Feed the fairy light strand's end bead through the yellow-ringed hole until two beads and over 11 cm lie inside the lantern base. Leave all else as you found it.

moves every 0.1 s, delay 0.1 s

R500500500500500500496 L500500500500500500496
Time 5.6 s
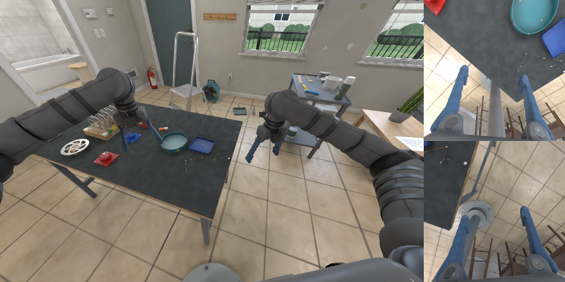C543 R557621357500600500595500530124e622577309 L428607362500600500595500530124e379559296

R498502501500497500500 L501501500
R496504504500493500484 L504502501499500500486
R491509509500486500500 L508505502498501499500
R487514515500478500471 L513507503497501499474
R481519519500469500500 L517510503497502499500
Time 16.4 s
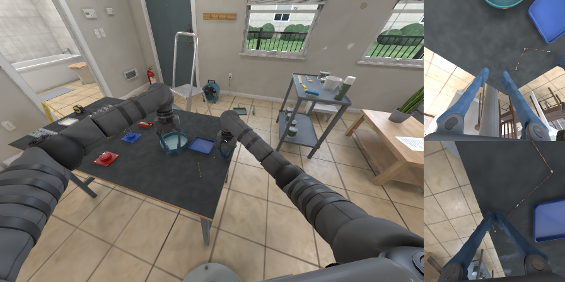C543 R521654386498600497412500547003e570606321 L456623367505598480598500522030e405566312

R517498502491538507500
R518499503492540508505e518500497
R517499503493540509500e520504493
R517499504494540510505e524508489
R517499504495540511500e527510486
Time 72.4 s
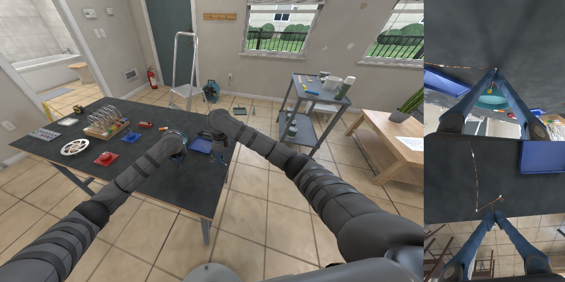C543 R511645370506600499525500597000e575598325 L455656380489592538403499475000e410614292

hold
hold
hold
hold
hold
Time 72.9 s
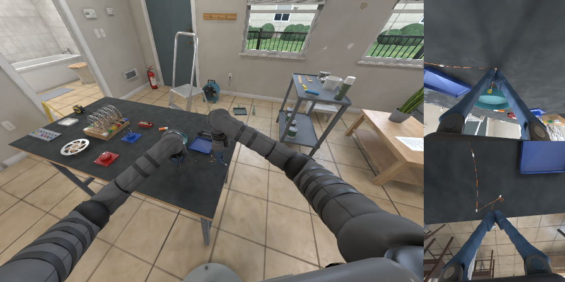C543 R511645370506600499525500597000e575598325 L455656380489592538403499475000e410614292

hold
hold
hold
hold
hold
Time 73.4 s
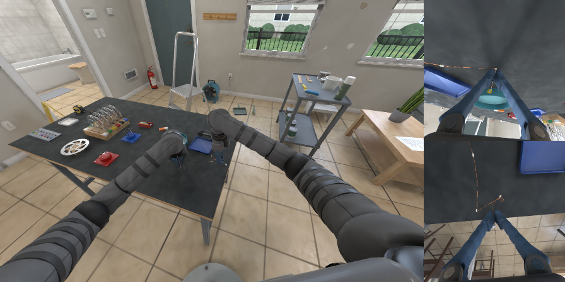C543 R511645370506600499525500597000e575598325 L455656380489592538403499475000e410614292

hold
hold
hold
hold
hold
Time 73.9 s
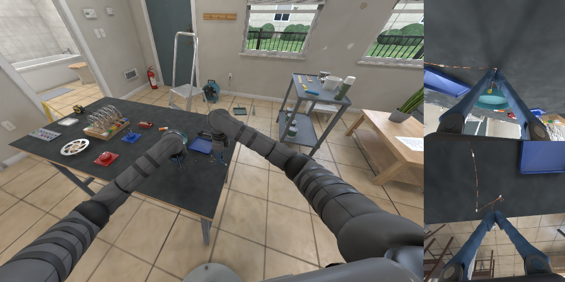C543 R511645370506600499525500597000e575598325 L455656380489592538403499475000e410614292

hold
hold
R499500501 L501500501
R499500502500501500500 L501500503
R498500502 L501500505
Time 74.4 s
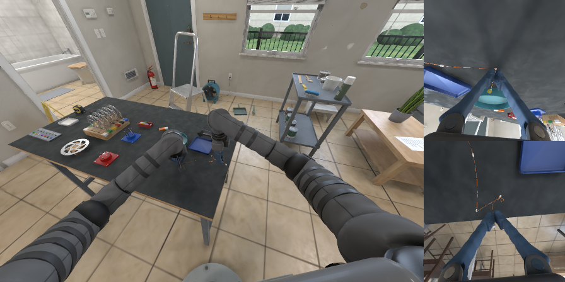C543 R511645370506600499525500597000e575598325 L455656380489592538403499475000e410614292

R498500503500502500500 L501500506
R497501503500502500500 L500500506
R497501503500502500500 L499501506500500499500
R496500503500502500500 L498501507
R496500504500503500500 L498500508
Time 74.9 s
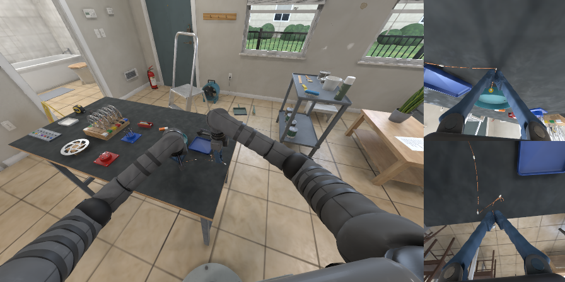C543 R510646371506600498528500596000e573598326 L455656382490592538403500475000e411613293

R495500504500503500500 L497500508
R495501505500503500500 L497500509500501500500
R494500506500504500500 L495500511501504500500
R493501507500505500500 L493500513501508500500
R492501508500505500500 L492500515500510500500
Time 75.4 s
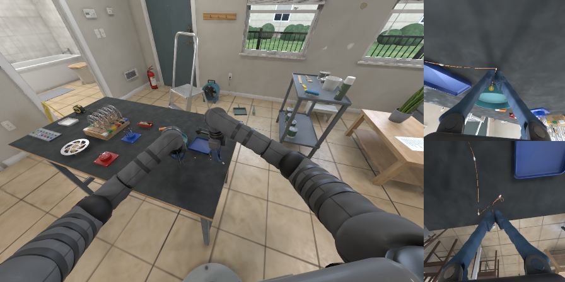C543 R508646373506600498532500595000e570597327 L454656387491592538403500477000e411611295

R491501508500505500500 L492500515500511500500
R491501509500506500500 L494500516500511500500
R491501509501506500500 L494500516500511500500
R491501508501505501500 L495500514500510500500
R494500506501504501500e490502500 L497499512501508500500
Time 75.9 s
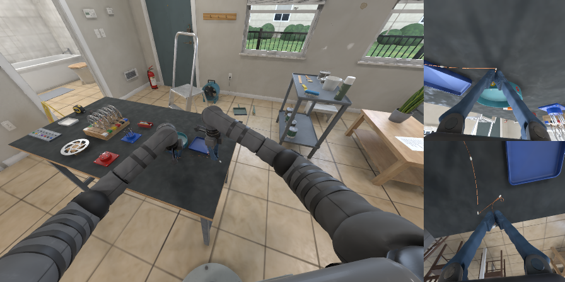C543 R504646377506600497540500592000e564596328 L450656393497592538400500493000e410607297

R497500504 L498499507
hold
hold
hold
hold
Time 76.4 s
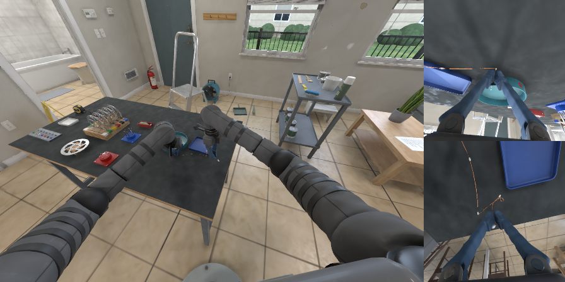C543 R503646378505600498543500590000e563597327 L450656396499592539400500499000e410606298

hold
hold
hold
hold
hold
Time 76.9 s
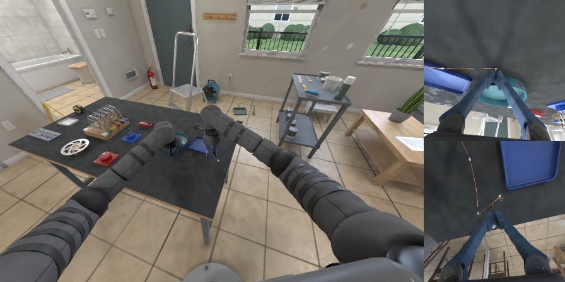C543 R503646378505600498543500590000e563597327 L450656396499592539400500499000e410606298

hold
hold
hold
hold
hold
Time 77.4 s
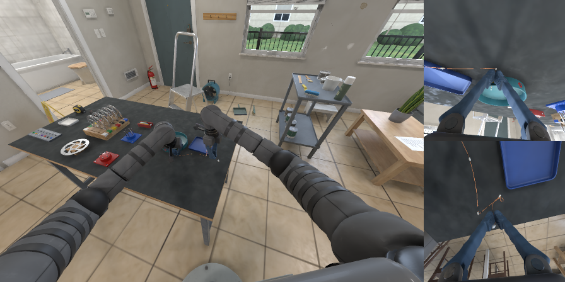C543 R503646378505600498543500590000e563597327 L450656396499592539400500499000e410606298

hold
hold
hold
hold
hold
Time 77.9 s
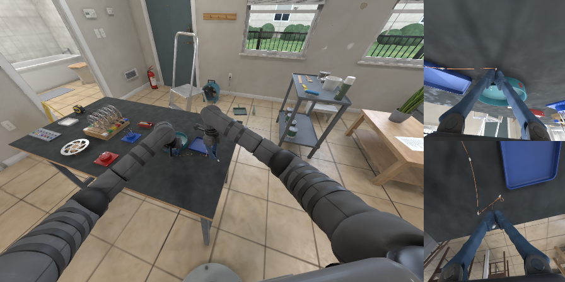C543 R503646378505600498543500590000e563597327 L450656396499592539400500499000e410606298

hold
hold
hold
hold
hold
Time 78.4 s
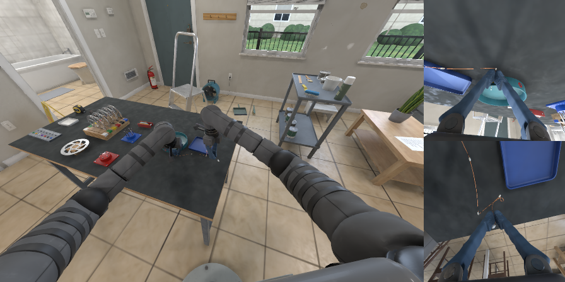C543 R503646378505600498543500590000e563597327 L450656396499592539400500499000e410606298

hold
hold
hold
hold
hold
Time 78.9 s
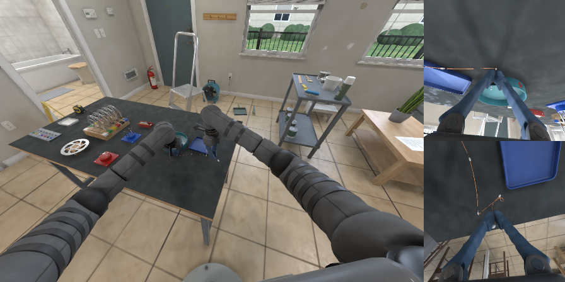C543 R503646378505600498543500590000e563597327 L450656396499592539400500499000e410606298

hold
hold
hold
hold
hold
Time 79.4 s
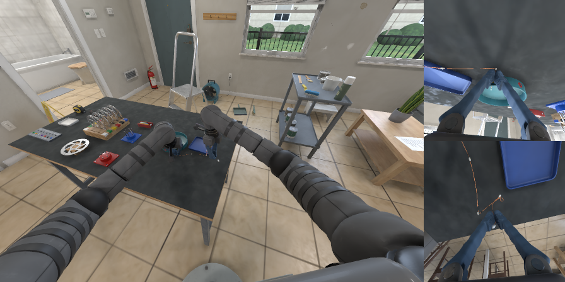C543 R503646378505600498543500590000e563597327 L450656396499592539400500499000e410606298

hold
hold
hold
hold
hold
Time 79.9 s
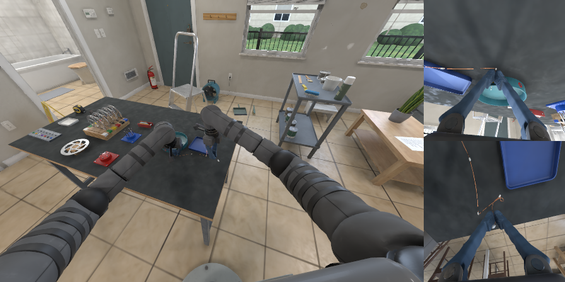C543 R503646378505600498543500590000e563597327 L450656396499592539400500499000e410606298

hold
hold
hold
hold
hold
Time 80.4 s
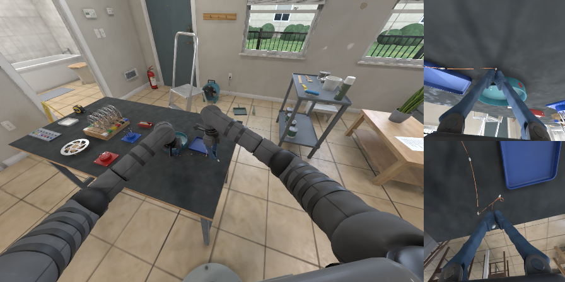C543 R503646378505600498543500590000e563597327 L450656396499592539400500499000e410606298

hold
hold
hold
hold
hold
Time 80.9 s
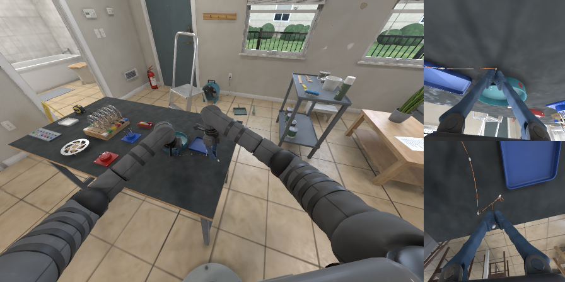C543 R503646378505600498543500590000e563597327 L450656396499592539400500499000e410606298

hold
hold
hold
hold
hold
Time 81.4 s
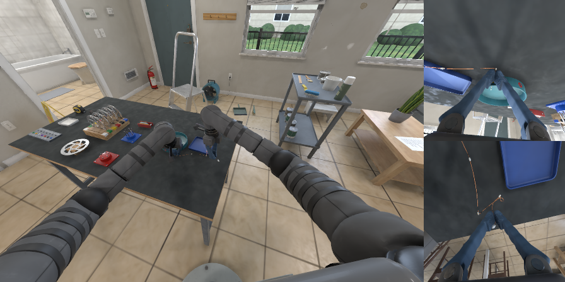C543 R503646378505600498543500590000e563597327 L450656396499592539400500499000e410606298

hold
hold
hold
hold
hold
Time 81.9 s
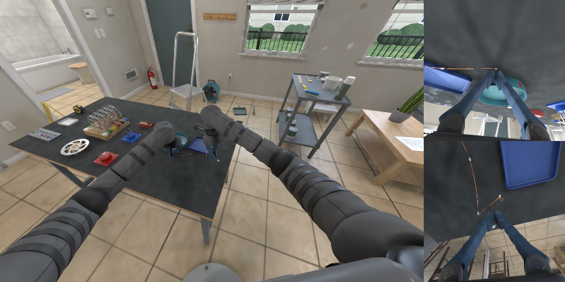C543 R503646378505600498543500590000e563597327 L450656396499592539400500499000e410606298

hold
hold
hold
hold
hold
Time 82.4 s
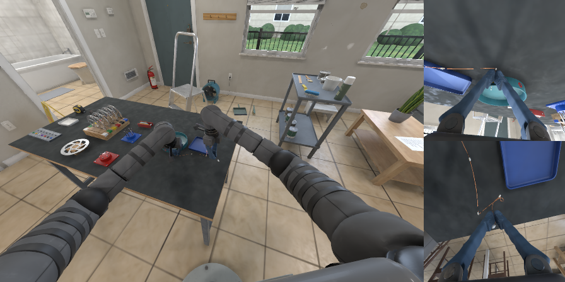C543 R503646378505600498543500590000e563597327 L450656396499592539400500499000e410606298

hold
hold
hold
hold
hold
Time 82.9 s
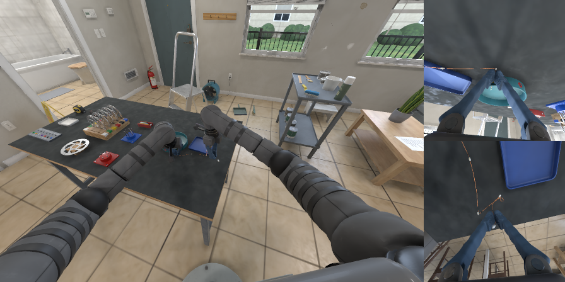C543 R503646378505600498543500590000e563597327 L450656396499592539400500499000e410606298

hold
hold
hold
hold
hold
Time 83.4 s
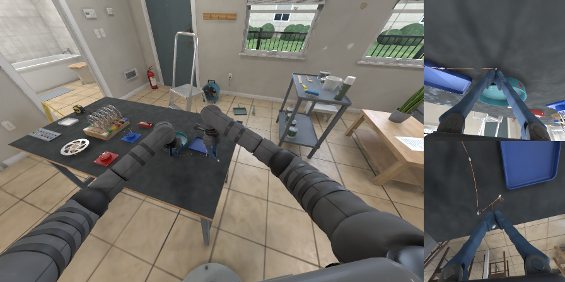C543 R503646378505600498543500590000e563597327 L450656396499592539400500499000e410606298

hold
hold
hold
hold
hold
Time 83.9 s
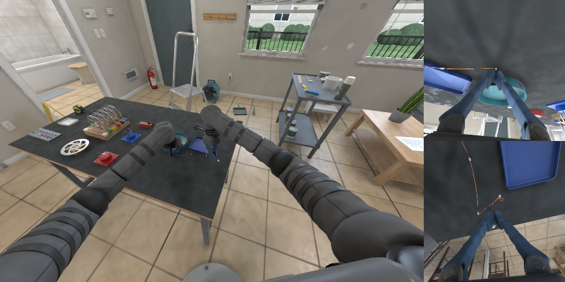C543 R503646378505600498543500590000e563597327 L450656396499592539400500499000e410606298

hold
hold
hold
L500500500500500500514
hold
